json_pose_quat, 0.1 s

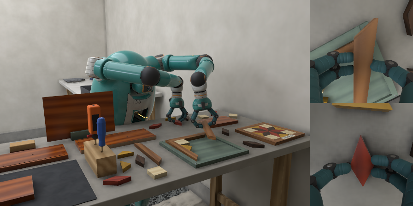R 289 139 12, 1 0 -100, 26 97 0, 30, tips 0 -25 130, 12 23 131, -12 23 131. L 556 40 61, 12 11 -99, 70 70 16, 23, tips 0 22 129, 12 -18 130, -12 -18 130. Base. Camera 1235 -932 432, -71 67 -21, 69 72 -1
{"right": {"position": [0.289, 0.139, 0.012], "rotation": [0.007, 0.130, 0.991, 0.001], "gripper": 0.030, "thumb": [0.000, -0.025, 0.130], "index": [0.012, 0.023, 0.131], "middle": [-0.012, 0.023, 0.131]}, "left": {"position": [0.556, 0.040, 0.061], "rotation": [0.032, 0.380, 0.921, 0.075], "gripper": 0.023, "thumb": [0.000, 0.022, 0.129], "index": [0.012, -0.018, 0.130], "middle": [-0.012, -0.018, 0.130]}, "base": [0.000, 0.000, 0.000]}

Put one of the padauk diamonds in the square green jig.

{"right": {"position": [0.289, 0.138, 0.011], "gripper": 0.028, "thumb": [0.000, -0.024, 0.128], "index": [0.012, 0.019, 0.129], "middle": [-0.012, 0.019, 0.130]}, "left": {"position": [0.556, 0.040, 0.062], "gripper": 0.008, "thumb": [0.000, 0.010, 0.125], "index": [0.012, -0.007, 0.125], "middle": [-0.012, -0.006, 0.124]}}
